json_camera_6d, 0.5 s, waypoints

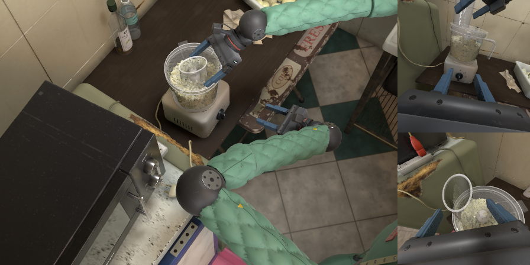R 7 -193 1518, -73 55 41, -38 -82 42, 101. L 208 -57 1573, -80 -34 49, 53 -77 34, 50. Camera 1632, -5 -43 -90
{"right": {"position": [0.007, -0.193, 1.518], "rotation": [-0.570, -0.143, -0.809, -0.384, -0.824, 0.417], "gripper": 0.101}, "left": {"position": [0.208, -0.057, 1.573], "rotation": [-0.262, -0.536, -0.802, 0.534, -0.773, 0.342], "gripper": 0.050}}

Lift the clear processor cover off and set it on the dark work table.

{"right": {"position": [-0.015, -0.178, 1.519], "rotation": [-0.565, -0.143, -0.813, -0.377, -0.831, 0.409], "gripper": 0.101}, "left": {"position": [0.209, -0.057, 1.573], "rotation": [-0.259, -0.537, -0.803, 0.534, -0.773, 0.344], "gripper": 0.050}}
